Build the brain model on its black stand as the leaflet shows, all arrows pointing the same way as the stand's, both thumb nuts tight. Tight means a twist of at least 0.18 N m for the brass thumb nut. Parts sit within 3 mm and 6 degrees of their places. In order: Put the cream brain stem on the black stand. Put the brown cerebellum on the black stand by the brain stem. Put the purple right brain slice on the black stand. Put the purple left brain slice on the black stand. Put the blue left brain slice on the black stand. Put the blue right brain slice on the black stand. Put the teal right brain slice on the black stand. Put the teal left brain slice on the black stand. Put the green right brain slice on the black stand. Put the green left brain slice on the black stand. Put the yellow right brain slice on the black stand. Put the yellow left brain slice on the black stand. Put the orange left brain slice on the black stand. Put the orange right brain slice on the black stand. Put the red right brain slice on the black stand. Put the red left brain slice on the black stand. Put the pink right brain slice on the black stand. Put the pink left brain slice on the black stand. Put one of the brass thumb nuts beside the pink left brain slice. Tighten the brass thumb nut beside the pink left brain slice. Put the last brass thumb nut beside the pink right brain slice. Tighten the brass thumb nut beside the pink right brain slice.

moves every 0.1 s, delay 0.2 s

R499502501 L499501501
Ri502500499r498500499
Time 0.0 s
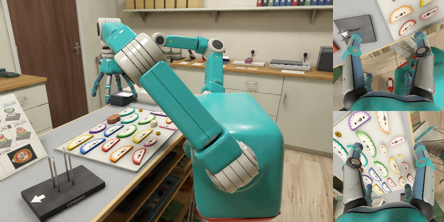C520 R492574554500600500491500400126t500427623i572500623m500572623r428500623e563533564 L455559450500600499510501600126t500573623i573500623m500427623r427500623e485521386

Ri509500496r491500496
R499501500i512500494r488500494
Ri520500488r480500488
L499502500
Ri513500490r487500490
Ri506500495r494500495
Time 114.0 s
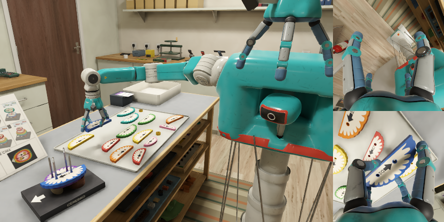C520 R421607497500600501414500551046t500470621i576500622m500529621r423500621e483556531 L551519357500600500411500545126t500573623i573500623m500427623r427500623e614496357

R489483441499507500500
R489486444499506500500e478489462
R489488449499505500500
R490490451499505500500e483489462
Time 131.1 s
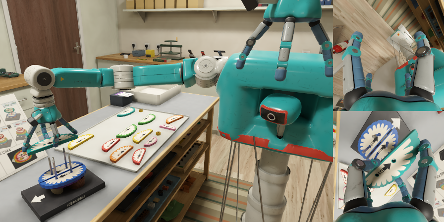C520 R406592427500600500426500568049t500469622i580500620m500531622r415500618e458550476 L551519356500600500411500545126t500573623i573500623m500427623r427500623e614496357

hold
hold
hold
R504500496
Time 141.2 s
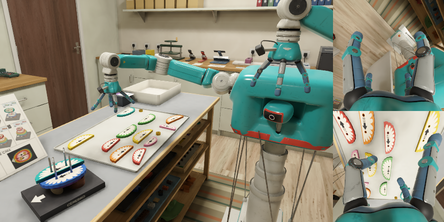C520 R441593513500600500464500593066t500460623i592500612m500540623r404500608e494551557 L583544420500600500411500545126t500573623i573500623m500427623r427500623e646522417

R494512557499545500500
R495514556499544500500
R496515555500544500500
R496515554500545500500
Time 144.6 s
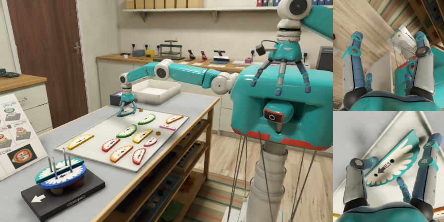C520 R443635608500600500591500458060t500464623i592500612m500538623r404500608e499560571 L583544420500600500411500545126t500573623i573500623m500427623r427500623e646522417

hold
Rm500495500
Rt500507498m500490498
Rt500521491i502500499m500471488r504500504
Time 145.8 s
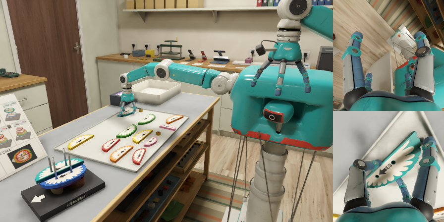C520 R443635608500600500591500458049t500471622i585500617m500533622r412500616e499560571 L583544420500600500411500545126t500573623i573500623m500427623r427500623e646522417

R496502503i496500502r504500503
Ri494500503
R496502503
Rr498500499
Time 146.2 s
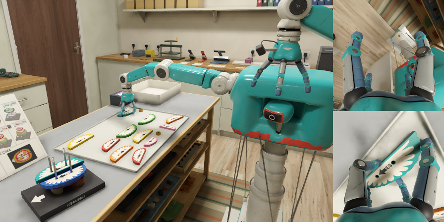C520 R443635608500600500591500458049t500471622i582500618m500533622r417500619e499560571 L583544420500600500411500545126t500573623i573500623m500427623r427500623e646522417

hold
R496501503t500531483i494500503m500455472
R496492502t500532481m500453469
R497480500
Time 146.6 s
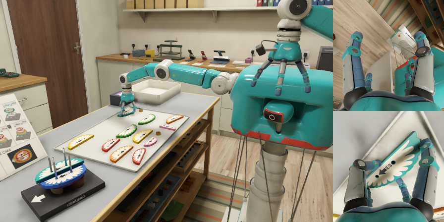C520 R443635608500600500591500458049t500471622i582500619m500533622r417500619e499561571 L583544420500600500411500545126t500573623i573500623m500427623r427500623e646522417

R499468490500501500500
R502464477
R503469462499502500500
R505477450499503500500
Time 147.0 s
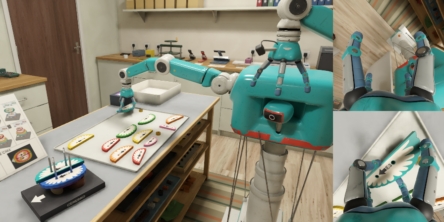C520 R443626604500600500590500457049t500471622i582500619m500533622r416500618e499553570 L583544420500600500411500545126t500573623i573500623m500427623r427500623e646522417

R506482444500503500500
R506483443500503499500
R506483443499504499500
R507484443499505500500
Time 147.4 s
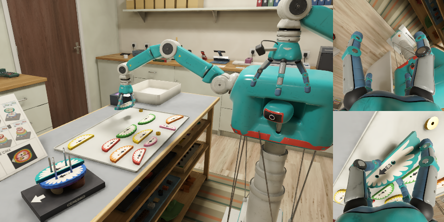C520 R445615582500600500589500454049t500471622i582500619m500533622r416500618e505533566 L583544420500600500411500545126t500573623i573500623m500427623r427500623e646522417

R507484443499505500500
R507483443499504499500
R506483443499504499500
R506483443500505500500
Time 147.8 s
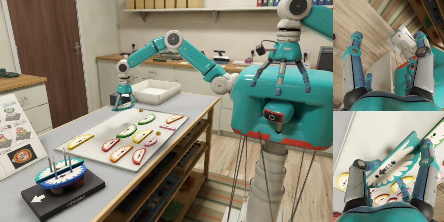C520 R447607557500600500586500448049t500471622i582500619m500533622r416500618e510523559 L583544420500600500411500545126t500573623i573500623m500427623r427500623e646522417

R507484442500505500500
R508486442499505499500e503494489
R507487442499505499500e498502497
R506488442499505500500e495505494
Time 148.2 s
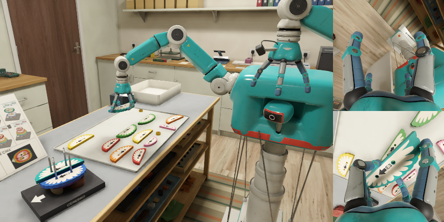C520 R450600532500600501582500442049t500471622i582500619m500533622r416500618e511518551 L583544420500600500411500545126t500573623i573500623m500427623r427500623e646522417

R506489441499504500500e494504484
R507490440499504500500e496502472
R508493439499504500500e496504467
R508495439499503500500e495507465
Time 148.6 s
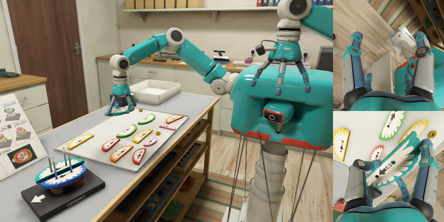C520 R452595506500600501578500437049t500471622i582500619m500533622r416500618e508521547 L583544420500600500411500545126t500573623i573500623m500427623r427500623e646522417

R507496444499502499500e496509464
R506498452499502499500e501507466
R505500465e502505474
R503500477e502503485
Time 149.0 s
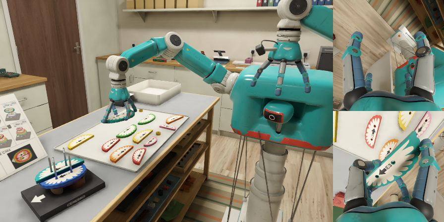C520 R454592482501600501574500433049t500471622i582500619m500533622r416500618e504525532 L583544420500600500411500545126t500573623i573500623m500427623r427500623e646522417

R500500490
R499499497499500500500
hold
hold
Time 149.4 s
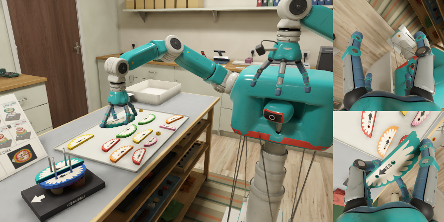C520 R455592473500600501574500432049t500471622i582500619m500533622r416500618e504528524 L583544420500600500411500545126t500573623i573500623m500427623r427500623e646522417

hold
hold
hold
R500499500
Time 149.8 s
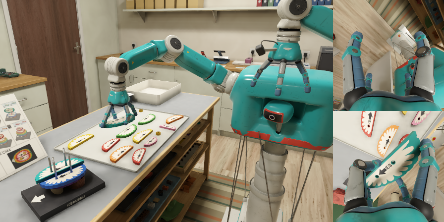C520 R455592473500600500574500432049t500471622i582500619m500533622r416500618e504528524 L583544420500600500411500545126t500573623i573500623m500427623r427500623e646522417

hold
R499499501
hold
hold
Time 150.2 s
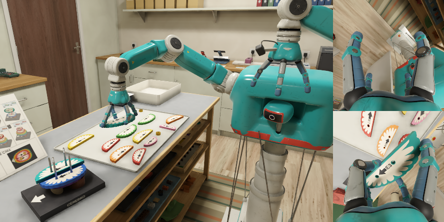C520 R455592473500600500574500432049t500471622i582500619m500533622r416500618e504528524 L583544420500600500411500545126t500573623i573500623m500427623r427500623e646522417

B503500500
B511500500
B523500500
B535500499
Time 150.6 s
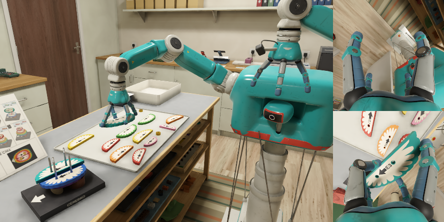C520 R455591472500600500574500432049t500471622i582500619m500533622r416500618e504528523 L582544419500600500411500545126t500573623i573500623m500427623r427500623e645522416

B545500499
B553500498
B560500498
B564500497
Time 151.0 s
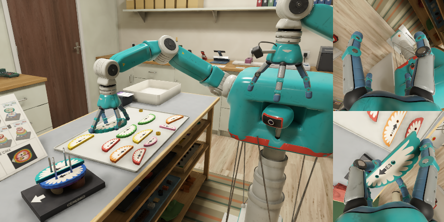C520 R447591457500600500574500432049t500471622i582500619m500533622r416500618e497528511 L575544404500600500411500545126t500573623i573500623m500427623r427500623e639522404

B564500497
B563499497
B559499498
B552499500
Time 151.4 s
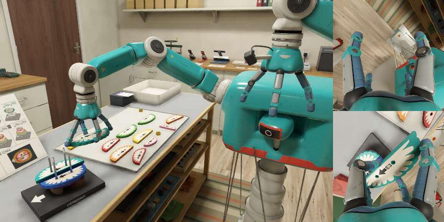C520 R434592434500600500573500432049t500471622i582500619m500533622r416500618e485528488 L562544380500600500411500546126t500573623i573500623m500427623r427500623e626522380

B543499502
B532499502
B519499503
hold
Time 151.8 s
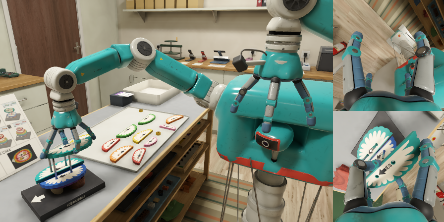C520 R424592417500600500573500431049t500471622i582500619m500533622r416500618e475528469 L551544362500600500412500547126t500573623i573500623m500427623r427500623e615522360

hold
hold
hold
hold
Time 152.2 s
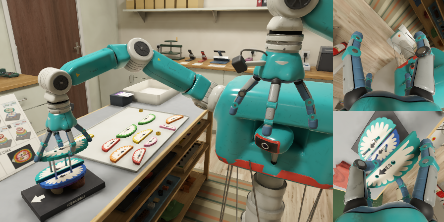C520 R423591414500600500573500432049t500471622i582500619m500533622r416500618e472528464 L550544359500600500411500546126t500573623i573500623m500427623r427500623e613522356

hold
hold
hold
hold
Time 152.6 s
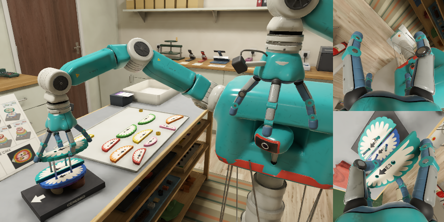C520 R423592413500600500573500432049t500471622i582500619m500533622r416500618e472528464 L550544359500600500411500546126t500573623i573500623m500427623r427500623e613522356

hold
hold
hold
R492503504500501500500
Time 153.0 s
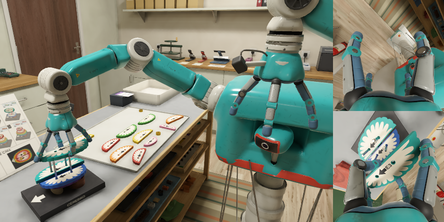C520 R423592413500600500573500432049t500471622i582500619m500533622r416500618e472528464 L550544359500600500411500546126t500573623i573500623m500427623r427500623e613522356

R486506508
R487508507500501500500
R493509504
R497509501
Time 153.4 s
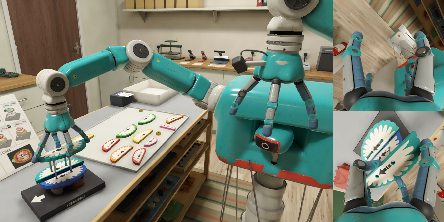C520 R420593415500600500572500431049t500471622i582500619m500533622r416500618e472529464 L550544359500600500411500546126t500573623i573500623m500427623r427500623e613522356

R498509501
R499508500
R499508500
R499509501
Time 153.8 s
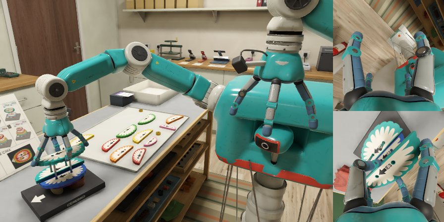C520 R419597416500600500572500431049t500471622i582500619m500533622r416500618e471531463 L550544359500600500411500546126t500573623i573500623m500427623r427500623e613522356

R499509501
hold
Rt500532482m500453468
hold
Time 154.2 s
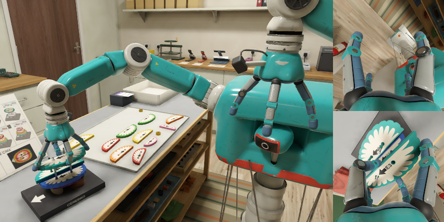C520 R419601416500600500572500431049t500471622i582500619m500533622r416500618e470532463 L550544359500600500411500546126t500573623i573500623m500427623r427500623e613522356

hold
hold
hold
R498500500
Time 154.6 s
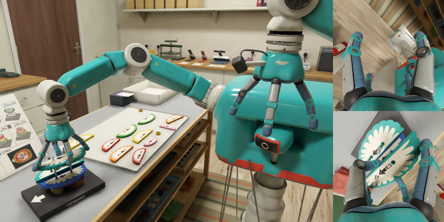C520 R419601416500600500572500431049t500471622i582500619m500533622r416500618e470532463 L550544359500600500411500546126t500573623i573500623m500427623r427500623e613522356

R498500499
hold
hold
R499507500
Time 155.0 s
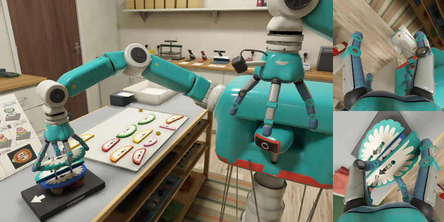C520 R419601416500600500572500431049t500471622i582500619m500533622r416500618e470532462 L550544359500600500411500546126t500573623i573500623m500427623r427500623e613522356

R499515500
R499521500
R499522500
R499518500
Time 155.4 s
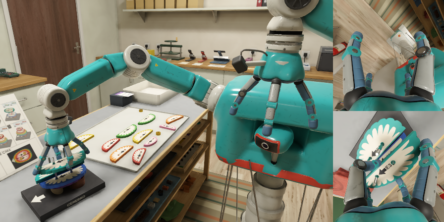C520 R419605416500600500572500431049t500471622i582500619m500533622r416500618e470533462 L550544359500600500411500546126t500573623i573500623m500427623r427500623e613522356

R499514500t500526488i496500502m500461479
R499508500t500509497i499500501m500485496
Rt500499500i499500500m500501500r499500500
Rt500498500i499500500m500502500
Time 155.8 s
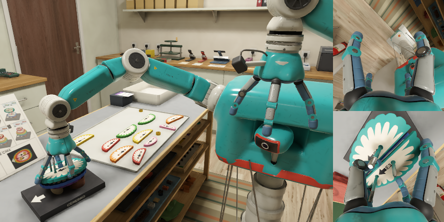C520 R419612416500600500572500431049t500471622i582500619m500533622r416500618e469536461 L550544359500600500411500546126t500573623i573500623m500427623r427500623e613522356

Rt500498500i499500500m500503500
R498500501t500497500m500503500
Rt500494500i506500497m500504500r494500496
Rt500494500i508500495m500503500r491500494
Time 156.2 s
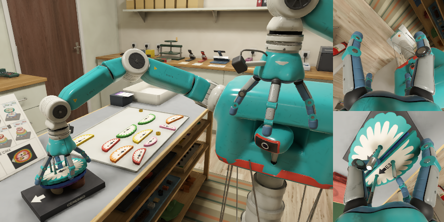C520 R419612415500600500572500431055t500467622i582500618m500536622r416500618e469536460 L550544359500600500411500546126t500573623i573500623m500427623r427500623e613522356

Ri509500494m500502501
Rt500498501i509500493r493500494
Rr494500495
Ri505500496r494500495
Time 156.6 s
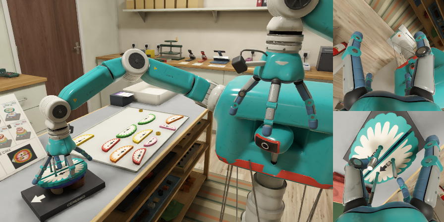C520 R419612416500600500572500431064t500462622i590500613m500539623r409500614e469536460 L550544359500600500411500546126t500573623i573500623m500427623r427500623e613522356

Rr497500497
Rt500499500r498500498
hold
R499500501
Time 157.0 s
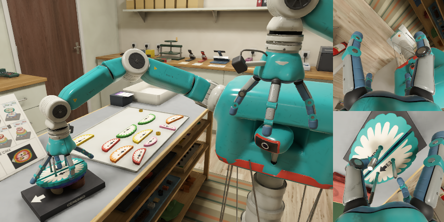C520 R419612416500600500572500431065t500461623i596500609m500539623r405500610e469536460 L550544359500600500411500546126t500573623i573500623m500427623r427500623e613522356

R499495500e504489498 L499494501e508496495
R499487500e507479494 L499486502e508487496
R499478500499500500500e509471491 L499478502e508480498
R499474501e508470495 L499473502e507477499
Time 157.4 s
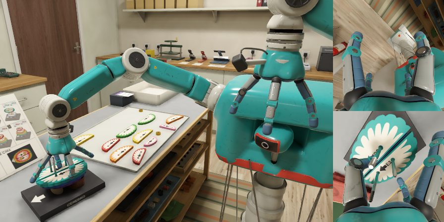C520 R419611416500600500572500430066t500460623i596500609m500539623r404500609e469535460 L550542359500600500411500546126t500573623i573500623m500427623r427500623e613521356

R498474501e505473499 L499473501e506477500
R498478501e503477501 L498476501e507479498
R499480500e502478501 L498479501e507480496
R499481500e502478501 L498480501e508480495
